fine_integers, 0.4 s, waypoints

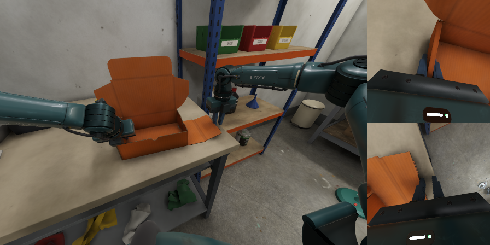R 530 -278 870, 0 -1 -100, 6 -100 1, 18. L 518 118 878, 60 4 -80, 8 -100 0, 10. Base. Camera 111 -21 1214, 78 -19 -59, -24 -97 0
53020,-27774,86998,31320,1002,-76,1811,51774,11837,87760,-29586,-1169,-9871,970,0,0,0

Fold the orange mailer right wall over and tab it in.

53036,-23519,90513,31325,1128,-70,1978,52160,12150,85841,-29384,-1176,-10227,894,6,9,5
